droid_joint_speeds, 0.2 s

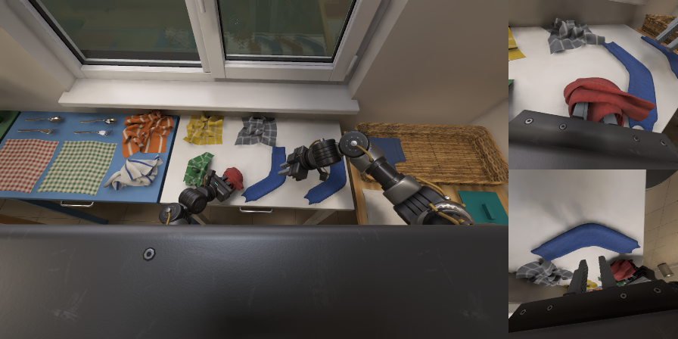R joints 25 27 -42 93 -65 -32 38, 456 -110 890, 15 51 -85, -96 29 0, 21. L joints -7 -8 14 80 -48 -22 159, 455 83 825, 64 -60 -47, -69 -72 -1, 16. Torso joints 930. Base. Head 0 64. Camera 112 0 1604, 44 0 -90, 0 -100 0

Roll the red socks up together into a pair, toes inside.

[0.00, 0.00, 0.00, 0.00, 0.00, 0.00, 0.00, 0.80, 0.00, 0.00, 0.00, 0.00, 0.00, 0.00, 0.00, 0.88, 0.000, 0.000, 0.000, 0.00, 0.00, 0.00]
